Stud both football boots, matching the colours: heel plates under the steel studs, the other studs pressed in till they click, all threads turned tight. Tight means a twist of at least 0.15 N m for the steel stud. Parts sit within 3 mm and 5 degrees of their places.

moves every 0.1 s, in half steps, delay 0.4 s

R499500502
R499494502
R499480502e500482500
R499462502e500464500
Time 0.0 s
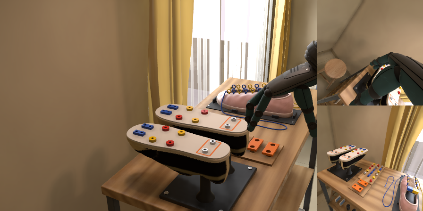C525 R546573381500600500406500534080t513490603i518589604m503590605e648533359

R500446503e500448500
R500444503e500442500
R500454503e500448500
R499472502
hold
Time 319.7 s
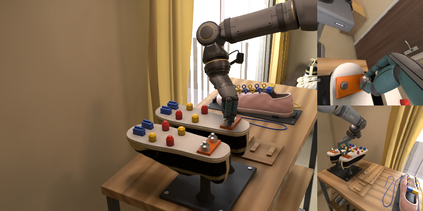C525 R537606454500600500517500401007t513526604i513554605m505536559e600544450

Rm500500498
hold
R502498501500506500500
R502498501500520500500m500501498
R502498501500542500500
R502498501500566500500
R502498501500592500500
R502498501500616500500
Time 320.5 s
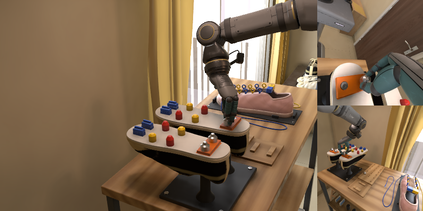C525 R537606454500600500517500401007t513525604i513554605m506536554e601544450

R502498501500636500500
R502498501500646500500
R502498501499650502500
R503498504499652502500
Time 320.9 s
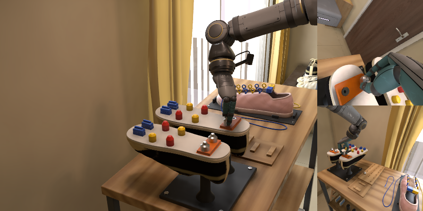C525 R537606454500600500488500401007t512525604i513553605m506537553e606539449

R503498504499642502500
R503498504500624500500
R504498502500602500500
R504498502500588500500
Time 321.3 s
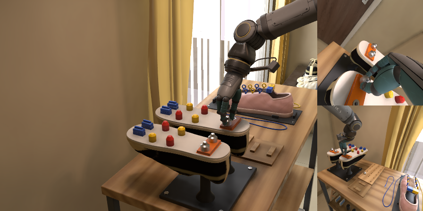C525 R537606454500600501424501436007t512526604i513554605m506537553e618528439

R502498501502582501500
R502498501502578501500
R502498501502578501500
R502498501500578500500
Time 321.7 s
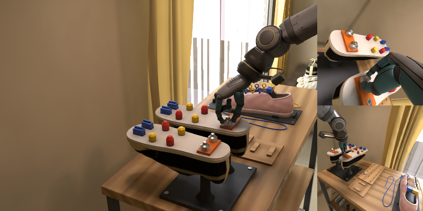C525 R537606454501600500400501501007t513527604i512555606m506537553e626524427

R501500503500594500500
R501498503503614499500
R503498504503634499500
R503498504505646498500
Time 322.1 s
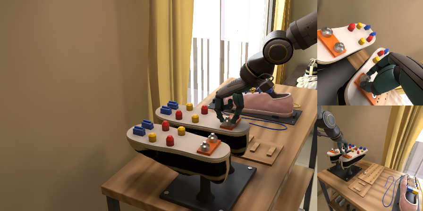C525 R537606454500600499410501543006t513527604i512555606m506537553e628523424

R503498504504652500500
R503498504504652497500
R503498504502652496500t500517494i504479492
R504498502501650498500t499516494i503482493
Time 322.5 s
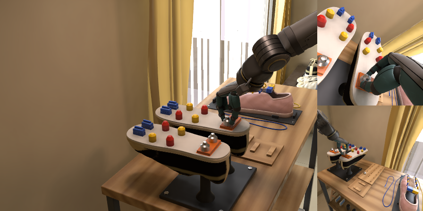C525 R537606454500600498446502584006t513527604i512555606m506537553e623524423

R504498502501624498500t499508498i501492498
R504498502501582498500t500501500i499501500
R504498500501512498500t501500500i500503501
R504498502500440500500t501500499i500503500
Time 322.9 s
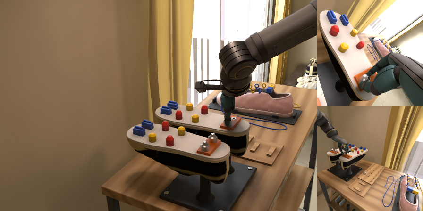C525 R537606454499600499525501597007t514526605i513553605m506537553e607531425

R502498501500386500500t501500499i500503500
R502498501500358500500t500498500i500504500
R502498501500348500500t499496500i500504500m500499504
R502498501500344500500t498496500m500498506
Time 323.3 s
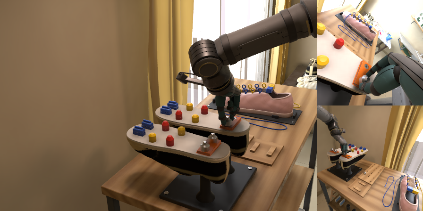C525 R537606454500600500571500571010t514523605i513554606m506537553e596538426

R502500501502346501500m500498506
R501500498502350501500t499499500m500500505
R501500498502366501500m500501504
R500498500499386502500
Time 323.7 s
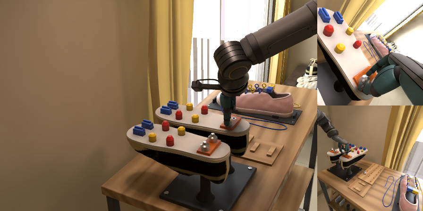C525 R537606455500600499513501599014t515521605i513559606m506537553e609529424

R499496502499406502500
R500496504501418503500m500500501
R499496506502422501500
R500498504502420501500
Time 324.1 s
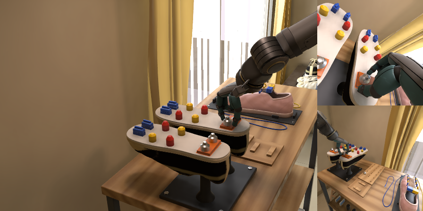C525 R537606454501600499437501578017t513518605i513560606m506536560e624524423

R498498504502420501500
R496498503501416503500
R496498500499400502500i500499500
R496498500499378502500
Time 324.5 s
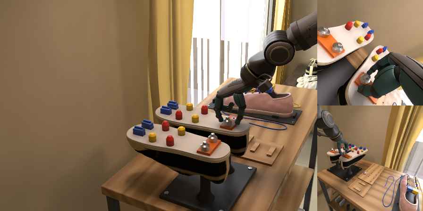C525 R538606454501600499408501540017t513518605i513560606m506536562e628523424

R497498501499358502500
R499498502498348504500e436546595
R499498502496346503500
R501500503497346501500t500502500i500497500
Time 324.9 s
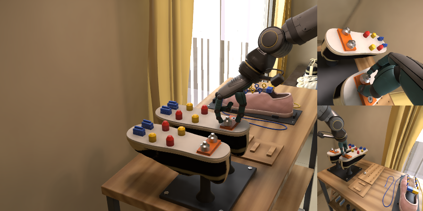C525 R538606455501600501400501496017t513518605i513560606m506536562e626524428

R501500503498346499500t500505500i500494500
R504502502500350500500i500494500
R503500504500386500500t499505500i500494500
R503500504500430500500t499505500i500493500
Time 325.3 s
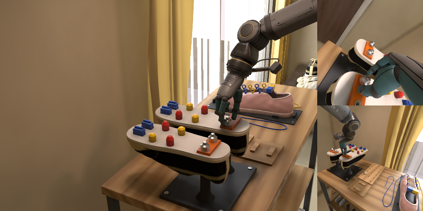C525 R537605454500600501431501427017t513518605i513560606m506536562e616530441

Ri500498500
Rt500505498i501491497
Rt501511496i503484494m500500498
Rt502518493i504478491m500500497
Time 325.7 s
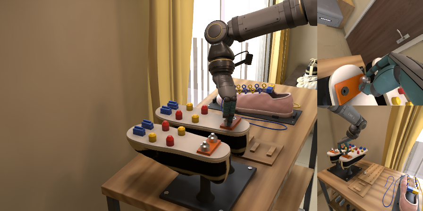C525 R537606454500600500505500400010t513523605i513555606m506536562e603542451

R501498503500506500500
R501498503500520500500m500500497
R499498502500540500500m500500497
R500498500500566500500
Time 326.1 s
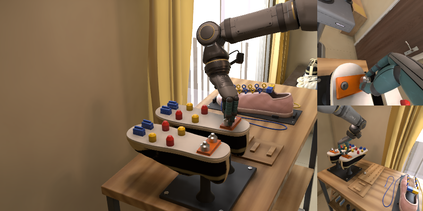C525 R537606454500600500518500402008t513525604i513554606m506536562e601545451

R499498502500590500500
R499496502500616500500m500500497
R501498503500636500500
R501498503500648500500
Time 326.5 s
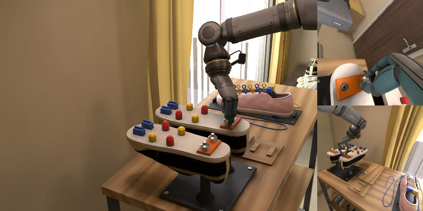C525 R537606454500600500510500401007t513525604i513553606m506536558e602543451

R501498503500652500500
R503498504500652500500m500501499
R503498504500644500500
R504498505500626500500
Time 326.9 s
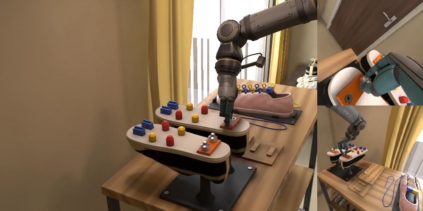C525 R537606454500600500457500410007t513525604i513553605m506536555e612534446

R504498505501606503500
R504498505501590503500
R503498504502582501500
R503498504500578500500
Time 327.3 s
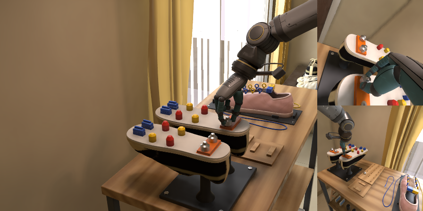C525 R537606454501600500405501469007t513525604i513553606m506537554e623525433

R504498502500578500500
R504498502500578500500
R504498502501592498500
R503498504503612499500
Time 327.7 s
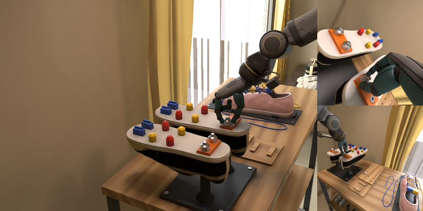C525 R537606454500600500403501523007t514526604i513554606m506537553e628523425

R503498504504632497500
R504498505505646498500
R504498505505652498500
R504498505504654497500
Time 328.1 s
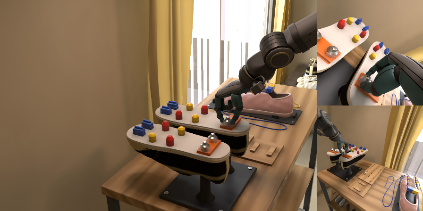C525 R537606454500600498421501561007t513527604i513554606m506537553e627523423

R505498503504654497500
R504498500502652496500t501516495i503480493m500500499
R504498500502626496500t500508498i501491497
R504498497501586498500t500501500i500501500m500500501
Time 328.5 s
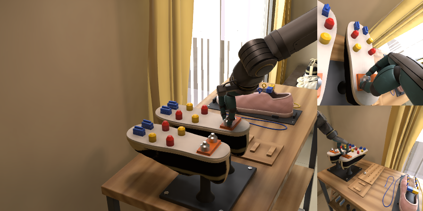C525 R537606454499600498482501598007t514526604i513554606m506537553e616526424

R503498499501518498500t500500499i499502500m500500501
R503498499500448500500t500499500i499502500
R502498501500392500500t500499500i500502500
R502498501500360500500t500497500i500503500
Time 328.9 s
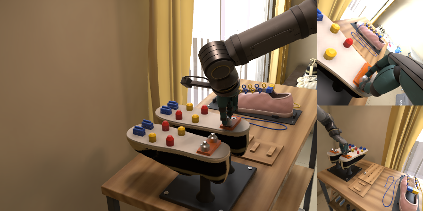C525 R537606455500600500559500581008t514524604i514552606m506537553e599536426

R502498501500348500500t499496500i500505500m500499503
R502498501500346500500m500499506
R503498499500348500500t499499500
R503500499500350500500t499500500m499500505
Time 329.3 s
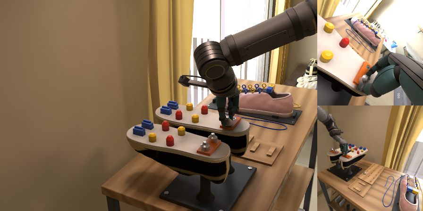C525 R537606454500600500553500585011t514522604i513555606m506537554e600535425

R503500499499362502500m499500503
R500498500499384502500m500500503
R499496502501404503500
R498496504501418503500
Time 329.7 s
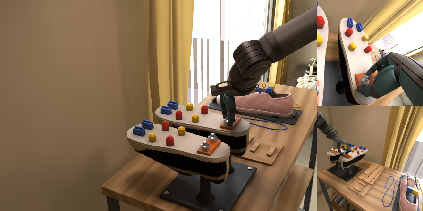C525 R537606455501600500474501597016t514519604i513560606m506536559e617526424

R497498505501422503500
R499498506502422501500
R497498505502420501500
R496498503499416502500
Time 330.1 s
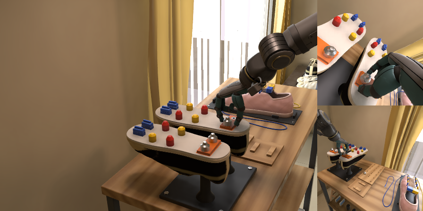C525 R538606454501600499419502559016t513519604i513560606m505536562e627523423

R497498501499402502500
R497498501499380502500
R497498501499360502500
R497498501498350504500
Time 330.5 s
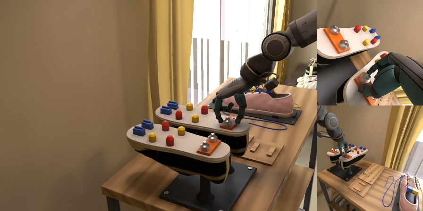C525 R538606454501600500402501521016t513519604i513560606m506536562e628523425

R499498502496346503500
R501500503497346501500i500497499
R502500501498346499500t500504500i500494499
R502502501500348500500i500494500
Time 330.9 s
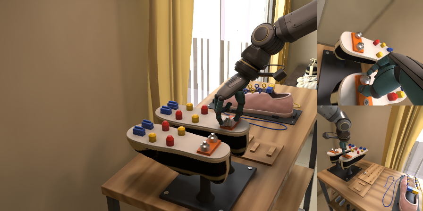C525 R537606454501600501407501464016t513519604i513560606m506536562e622526433

R501500503500380500500t500504500
R501500503500426500500t500504500i500496500
Ri500499500
Rt499500500i500498499
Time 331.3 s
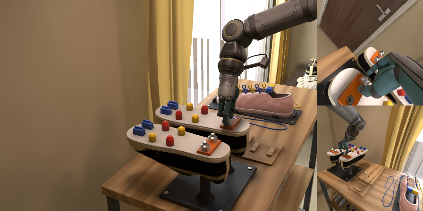C525 R537606454500600500465500407015t513520604i513558605m506536562e610535446

Rt500506498i501490497m500500499
Rt501513496i503483495m500500497
R502498501500504500500t501518494i503480493
R502498501500516500500i503482493m500500497
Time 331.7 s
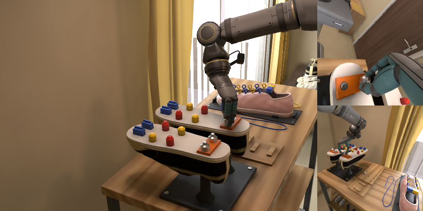C525 R537606454500600500516500401009t513524604i513555606m506536562e601544451

R501498503500536500500i503482493m500500497
R501498503500562500500
R501498503500586500500t503518494m500500497
R501498503500612500500
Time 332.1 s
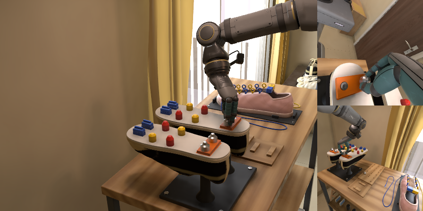C525 R537606454500600500516500401007t513525604i513553605m506536560e600544451

R501498503500632500500
R501498503500646500500t505517494m500500497
R501498503500652500500
R503498504500654500500
